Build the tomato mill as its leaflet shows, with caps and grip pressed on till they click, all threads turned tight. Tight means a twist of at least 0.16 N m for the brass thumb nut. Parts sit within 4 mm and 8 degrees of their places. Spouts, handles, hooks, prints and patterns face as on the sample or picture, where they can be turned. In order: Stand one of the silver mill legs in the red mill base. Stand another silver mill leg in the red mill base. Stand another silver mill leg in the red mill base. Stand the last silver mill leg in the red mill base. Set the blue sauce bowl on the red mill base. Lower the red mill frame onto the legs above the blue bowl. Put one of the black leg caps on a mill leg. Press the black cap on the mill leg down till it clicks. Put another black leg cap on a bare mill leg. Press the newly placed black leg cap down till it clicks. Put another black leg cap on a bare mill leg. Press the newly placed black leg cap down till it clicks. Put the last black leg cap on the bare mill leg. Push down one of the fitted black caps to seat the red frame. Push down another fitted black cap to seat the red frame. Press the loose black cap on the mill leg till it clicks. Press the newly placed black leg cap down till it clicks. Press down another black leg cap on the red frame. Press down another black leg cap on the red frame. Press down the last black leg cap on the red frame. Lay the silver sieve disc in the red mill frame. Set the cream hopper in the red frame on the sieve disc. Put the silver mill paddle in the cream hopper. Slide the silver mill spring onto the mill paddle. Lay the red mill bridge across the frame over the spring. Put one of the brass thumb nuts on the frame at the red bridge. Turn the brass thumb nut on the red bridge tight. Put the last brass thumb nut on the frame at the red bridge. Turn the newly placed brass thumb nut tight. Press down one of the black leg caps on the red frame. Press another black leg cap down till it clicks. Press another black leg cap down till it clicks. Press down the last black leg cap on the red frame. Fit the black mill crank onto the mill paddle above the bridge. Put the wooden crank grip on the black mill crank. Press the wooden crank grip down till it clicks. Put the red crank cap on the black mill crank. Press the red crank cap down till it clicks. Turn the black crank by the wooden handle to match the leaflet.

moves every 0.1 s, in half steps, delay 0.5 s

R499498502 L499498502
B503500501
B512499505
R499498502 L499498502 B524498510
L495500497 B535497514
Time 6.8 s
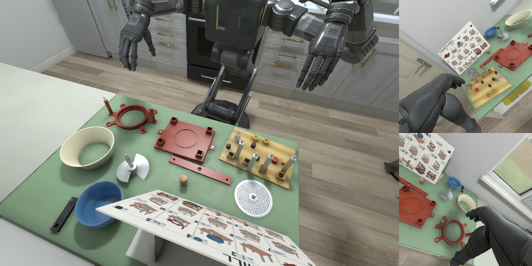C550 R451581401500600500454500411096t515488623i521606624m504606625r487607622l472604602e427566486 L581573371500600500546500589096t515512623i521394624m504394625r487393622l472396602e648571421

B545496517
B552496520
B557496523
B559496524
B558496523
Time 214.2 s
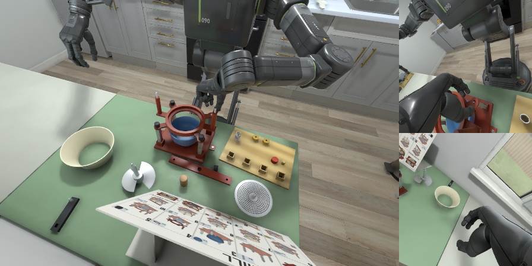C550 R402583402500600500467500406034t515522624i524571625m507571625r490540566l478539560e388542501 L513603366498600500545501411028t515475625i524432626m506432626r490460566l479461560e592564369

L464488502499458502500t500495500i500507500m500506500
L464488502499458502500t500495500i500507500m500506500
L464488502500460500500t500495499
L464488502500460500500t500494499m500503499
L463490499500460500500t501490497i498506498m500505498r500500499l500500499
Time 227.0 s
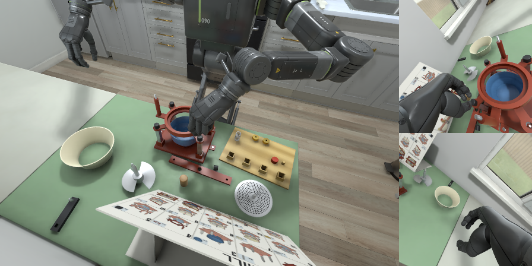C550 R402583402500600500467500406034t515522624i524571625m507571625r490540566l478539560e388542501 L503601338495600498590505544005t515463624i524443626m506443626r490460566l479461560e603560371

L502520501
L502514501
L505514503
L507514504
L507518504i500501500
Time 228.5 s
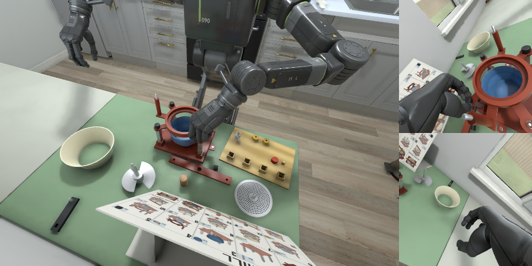C550 R402583402500600500467500406034t515522624i524571625m507571625r490540566l478539560e388542501 L504610339495600497590506544011t515467626i524441626m507442625r490460566l479461560e603563372

L503500502t501491498
Lt502491498i500505499
Lt502490498i499505499
Lt502490497m500504498
Lt502489497m500505498
hold
Lm500504498
Lt502495497i499499498m500498498
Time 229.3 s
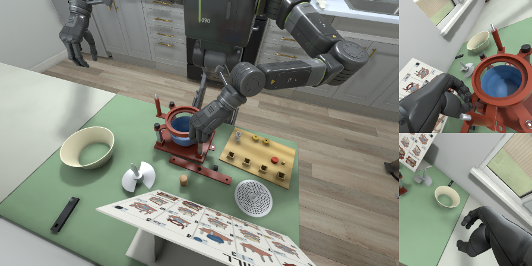C550 R402583402500600500467500406034t515522624i524571625m507571625r490540566l478539560e388542501 L504611339495600497590505544009t515466625i524442626m506442626r490460566l479461560e603563372

Lt502500497i499494498m500494498
Lt502501497i499493498m500493498
Lt502503498i499493499m500494499
Lt500505500m500496501
Lt499506502i500498501
Lm500500501
L503496499t499503502m500501501
L503490499i501501501
L502482501
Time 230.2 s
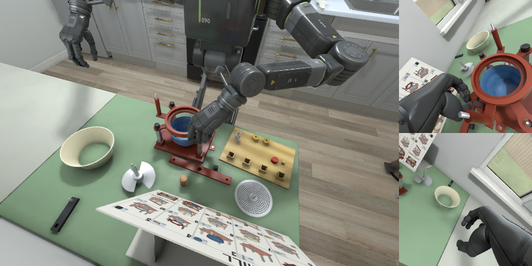C550 R402583402500600500467500406034t515522624i524571625m507571625r490540566l478539560e388542501 L504611339496600497590505544016t517466622i523435624m506435623r490460566l479461560e603563372

L500474500
L500466500
L500466500
L502468501
L502480501
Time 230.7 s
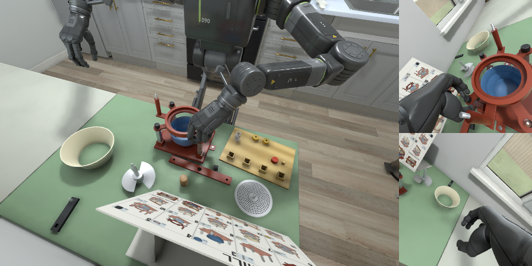C550 R402583402500600500467500406034t515522624i524571625m507571625r490540566l478539560e388542501 L504610339496600497590505544025t516473624i523433625m506434625r490460566l479461560e603563372

hold
hold
hold
L502498497500504500500
L505498491501506498500
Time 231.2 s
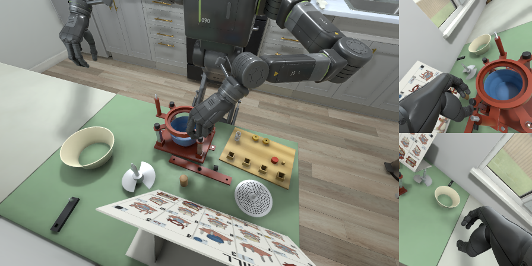C550 R402583402500600500467500406034t515522624i524571625m507571625r490540566l478539560e388542501 L503604339496600497590505544024t515473625i524434626m506434625r490460566l479461560e603560371

L506498487501508498500
L504498489501506498500
L504498493
hold
hold
hold
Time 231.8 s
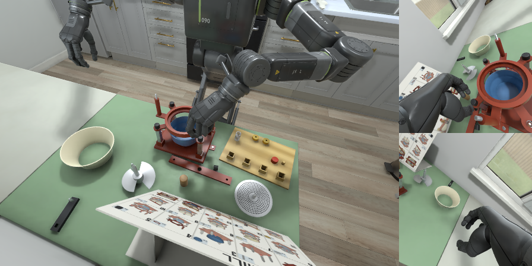C550 R402583402500600500467500406034t515522624i524571625m507571625r490540566l478539560e388542501 L504603338496600497591505542024t515473625i524434626m506434625r490460566l479461560e603560371

hold
Lt499504500i499494501m500503498
Lt499516502i497481502m499516486
Lt499529501i494470501m499523466
Lt500533498i495469498m500519456
Lt501525497i494478496
Lm501499482
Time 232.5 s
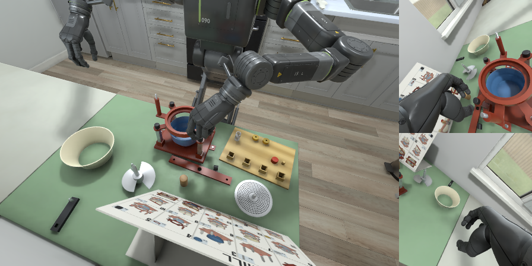C550 R402583402500600500467500406034t515522624i524571625m507571625r490540566l478539560e388542501 L504602336497600498592504540024t515473625i524434626m506434625r490460566l479461560e602560371

Lm500499493
Lm500499496
L502500501500502500500t499498501i499503501
L502504497501506498500t499493501i499508501
L504512493502512497500t500489501i500512501
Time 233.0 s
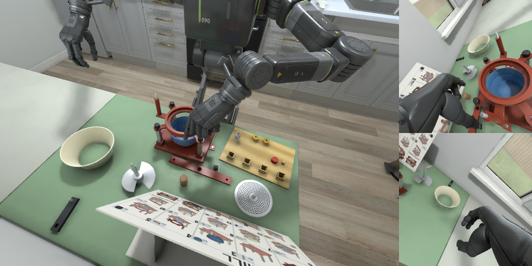C550 R402583402500600500467500406034t515522624i524571625m507571625r490540566l478539560e388542501 L504602336497600498592504540064t515507625i518398625m506458582r490460566l479461560e602560371

L506524487503520495500t500487501i500511500
L506534483502528492500i500510500
L507542476503534490500i500511500
L508544475502538489500t500497498i500511500
L508546475502538489500t500493499i500511500
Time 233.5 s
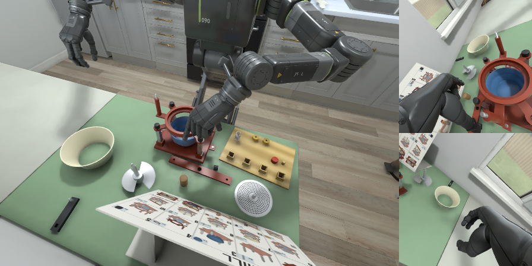C550 R402583402500600500467500406034t515522624i524571625m507571625r490540566l478539560e388542501 L504603336497600498592503538067t515510624i515400625m506456574r490460566l479461560e602560371

L507546476500538488500t500490500i500511500
L507546476500538488500t500489500i500511500e450506491
L509546477498540487500t500489500i500506500
L509546477497538489500t500490500i500504500
L507548481499534490500t500490500
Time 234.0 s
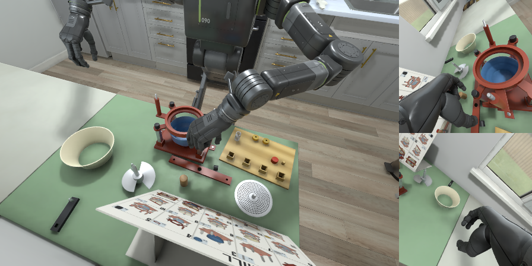C550 R402583402500600500467500406034t515522624i524571625m507571625r490540566l478539560e388542501 L506611331504600501599496516044t515496625i515418626m506456574r490460566l479461560e596562369

L507544485497524493500t501493499i501511498m500500499r500500499l500500499
L504536493498514496500t500499500i500501500m500500501r500500501l500501500
L505522499t500497499i500503499m500500501r499500500l501500500
Lt500499500i499495500m500500501r500500501l500500501
Lt500499500i499497500
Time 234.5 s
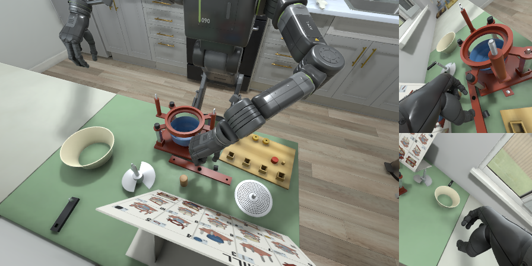C550 R402583402500600500467500406034t515522624i524571625m507571625r490540566l478539560e388542501 L507623326514599498598486484023t515481624i515430626m506456574r490460566l479461560e584565367

hold
hold
L502508501
L502520501500502500500
L503526502
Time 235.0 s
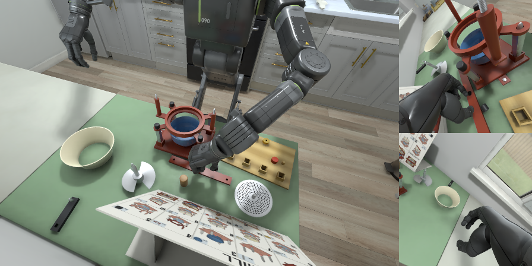C550 R402583402500600500467500406034t515522624i524571625m507571625r490540566l478539560e388542501 L508631323517598495595483473014t515474624i516435625m506456575r490460566l479461560e578568368

L501522498
L500514488
L496508476
L495502466
L494496464
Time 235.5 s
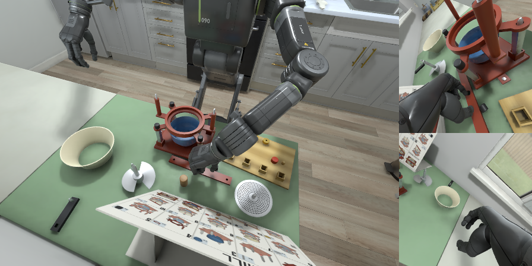C550 R402583402500600500467500406034t515522624i524571625m507571625r490540566l478539560e388542501 L508633323517598495595483472016t515475624i515432625m506456575r490460566l478461560e577569368

L496484472
L499472483
L501464494
L504466500
L503476502
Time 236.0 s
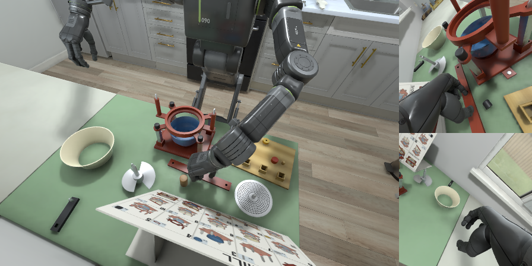C550 R402583402500600500467500406034t515522624i524571625m507571625r490540566l478539560e388542501 L507636319517598496594483472016t515475624i515432625m506456575r490460566l478461560e571570368

hold
hold
hold
L508496507501498503500
L517494515500494507500
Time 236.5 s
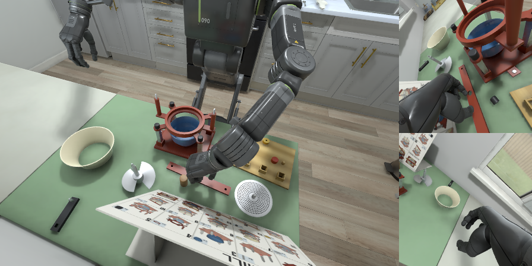C550 R402583402500600500467500406034t515522624i524571625m507571625r490540566l478539560e388542501 L507630315517598495595483472016t515475624i515432625m506456575r490460566l478461560e567567368

L533492527503490514500e586508500
L543488537506488517500e604512509
L551492547505486519500e615516518
L547496547505486519500
L533506534503490514500
L517514518502494508500
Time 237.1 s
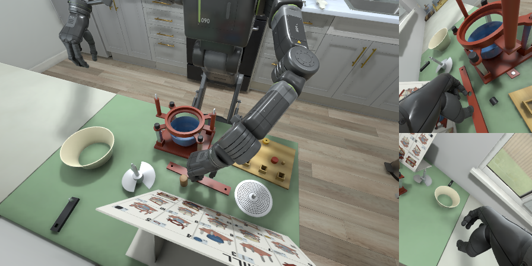C550 R402584402500600500467500406034t515522624i524571625m507571625r490540566l478539560e388542501 L508629317515599496595484474016t515475624i515432625m506456575r490460566l478461560e571567367

L506514506
hold
hold
hold
L502504501
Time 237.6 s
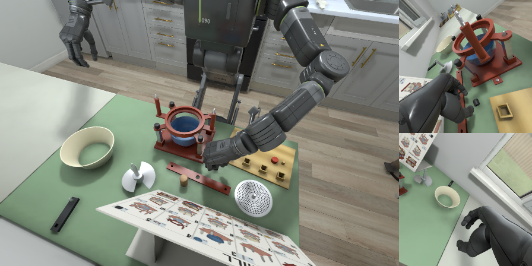C550 R402583402500600500467500406034t515522624i524571625m507571625r490540566l478539560e388542501 L517629326502600500599498483016t515475624i515432625m506456575r490460566l478461560e595570371

L502514501
L502522501
L502524501
L503524502
L503520502
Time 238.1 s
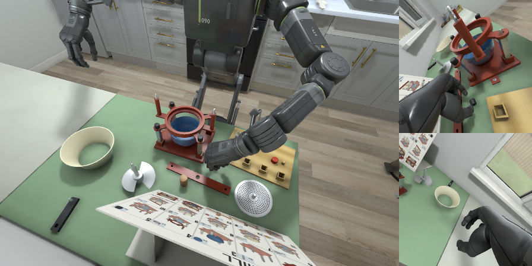C550 R402583402500600500467500406034t515522624i524571625m507571625r490540566l478539560e388542501 L517631327500600500599500485016t515475624i515432625m506456575r490460566l478461560e596572372

L502510501499500502500
L502502501
hold
hold
Lt500496500i500504500
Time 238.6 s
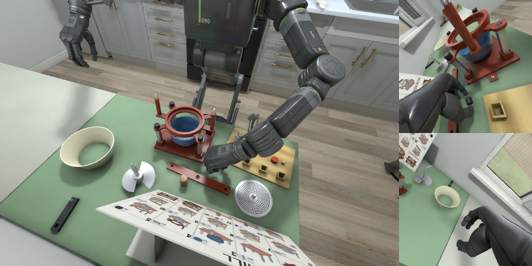C550 R402583402500600500467500406034t515522624i524571625m507571625r490540566l478539560e388542501 L518636327500600500599500484016t515475624i515432625m506456575r490460566l478461560e595574373

hold
Lt500496500i500505500
Lt500496500i501505500
Li501505500
Lt500497500i501505500
Lt500496500i500505500
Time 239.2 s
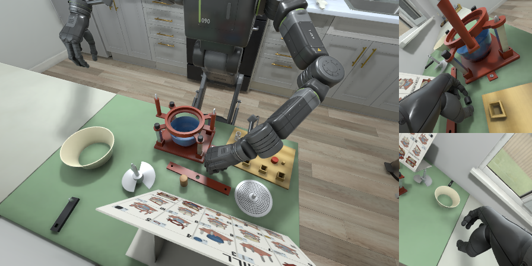C550 R402583402500600500467500406034t515522624i524571625m507571625r490540566l478539560e388542501 L518637327500600500599500484013t515473624i515433625m506457575r490460566l478461560e595575373

Li500505500
Lt499500500i500501500
Lt500496499i501505498m500500499r500500499l501500499
Lt501491497i502509496m500500497r500500497l501500497
Lt501490497
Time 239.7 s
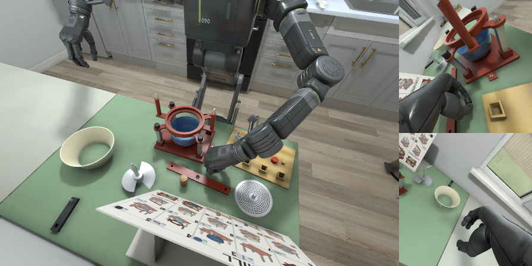C550 R402583402500600500467500406034t515522624i524571625m507571625r490540566l478539560e388542501 L518637327500600500599500484005t515468624i516440626m506457575r490460566l478461560e595575373

Lt501489497i501509497m500500497r500500497
Lm500500497r500500497l501500497
Lm500500497r500500497
Lt501491497m500500497r500500497
Lm500500497r500500497l500500498
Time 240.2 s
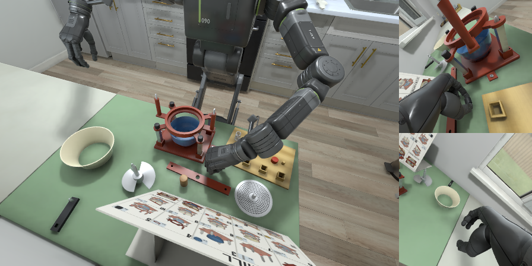C550 R402583402500600500467500406034t515522624i524571625m507571625r490540566l478539560e388542501 L518637327500600500599500484003t515467624i517443625m506456573r490460565l479461558e595575373

L502496501
L502482501m500500497r500499497l500500498
L508466502500502500500
L529450513500510500500m500500497l500499498
L556442527500520500500
L582450538500528500500m500499498r499499499e570470516
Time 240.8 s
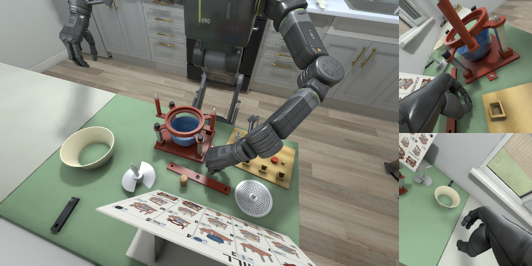C550 R402583402500600500467500406034t515522624i524571625m507571625r490540566l478539560e388542501 L518637327500600500599500484002t515466624i516442625m506456568r491460560l479461555e595575373

L599464545502532501500
L610484550502534501500m500499499r499499499l500499499
L610498550502534501500
L605516547501534498500
L590528540501530498500r500498499l500499500
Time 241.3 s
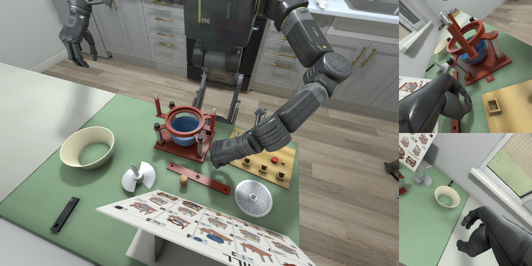C550 R402584402500600500467500406034t515522624i524571625m507571625r490540566l478539560e388542501 L522629329500600500598500479002t515466624i516442625m506456564r491460557l479460552e600572373

L563534531503522499500
L535532516502512501500
L515522507
hold
hold
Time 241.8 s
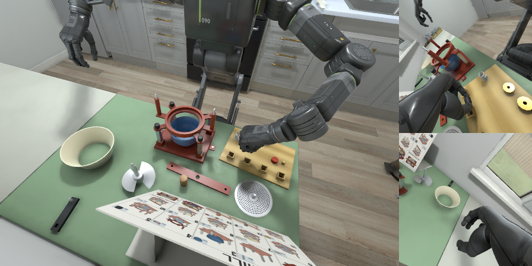C550 R402583402500600500467500406034t515522624i524571625m507571625r490540566l478539560e388542501 L547626340500600499588500453003t515466624i516442625m506455563r490459556l478459551e618568381

hold
hold
hold
L498498499
hold
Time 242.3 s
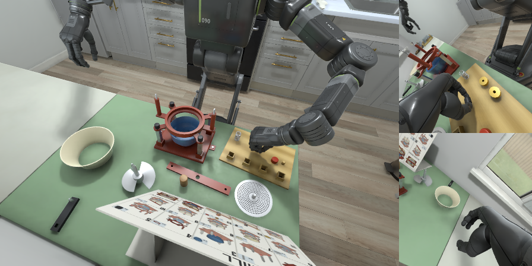C550 R402583402500600500467500406034t515522624i524571625m507571625r490540566l478539560e388542501 L556632344499600500583501444003t515466624i516442625m506455563r490457556l478458551e622569385

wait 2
L502504501
L502510501498500499500
L502516501
L502516501
L502510501
hold
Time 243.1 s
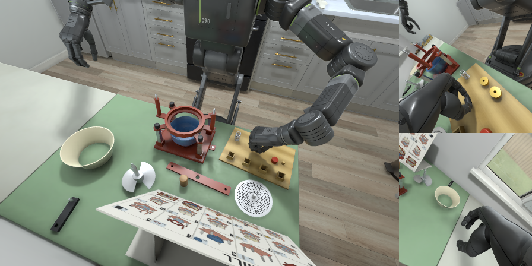C550 R402583402500600500467500406034t515522624i524571625m507571625r490540566l478539560e388542501 L555632344500600500583501444003t515466624i516442625m506455563r490457556l478458551e622569384

hold
Lt501493498i501507498
Lt500498499i500502499
Lt500501500i500499500
Lt500501500
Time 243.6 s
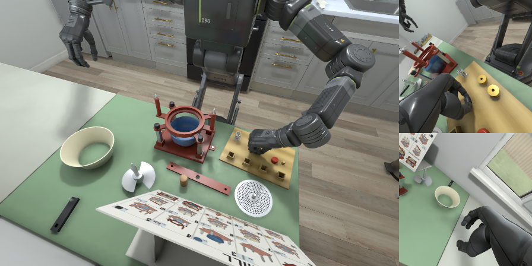C550 R402583402500600500467500406034t515522624i524571625m507571625r490540566l478539560e388542501 L556635344500600500583500444003t515467624i516442625m506455563r490457556l478458551e621570385

Lt500502500i500498500
Lt500502500i499497500
Lt500506500i499492500m500500502r500501501l500501501
Lt500507500i499491500m500499504r500501502
Lt500505500m500500505r500502506l501502505
Lm500502507r500501504l501501503
Lr500501507l501501506
hold
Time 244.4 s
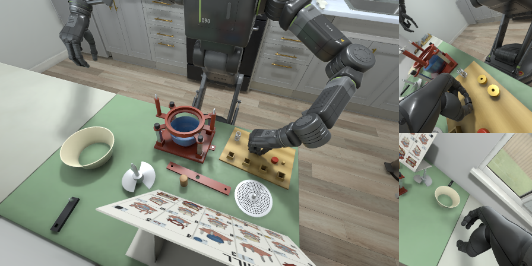C550 R402583402500600500467500406034t515522624i524571625m507571625r490540566l478539560e388542501 L556635344500600500583500444007t515470624i516439625m506455563r490457556l478458551e621570385

L500496500m500500502r500501505l500501504
L500484500m500500502r500500502l500500502e502488497
L500468500m500500502l500500501e505482496
L502460501m500500502
L501460503500502500500
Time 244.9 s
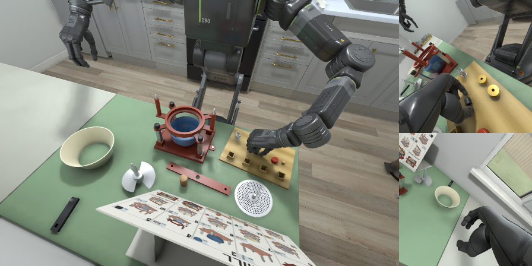C550 R402583402500600500467500406034t515522624i524571625m507571625r490540566l478539560e388542501 L556635344500600500583500444017t515475624i515431625m507457571r490459563l479460556e621570385

L501472503
L500486500
hold
hold
hold
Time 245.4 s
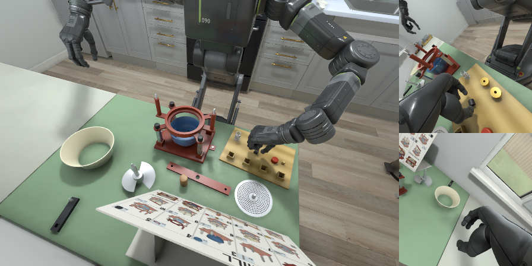C550 R402583402500600500467500406034t515522624i524571625m507571625r490540566l478539560e388542501 L556630344500600499583500444017t515475624i515431625m507457574r490459566l478461559e622568384

L502498501499494502500
L502498501496488502500
L502498501490480505500
L501498503486472508500
L502496504483466509500
L502496504481462508500
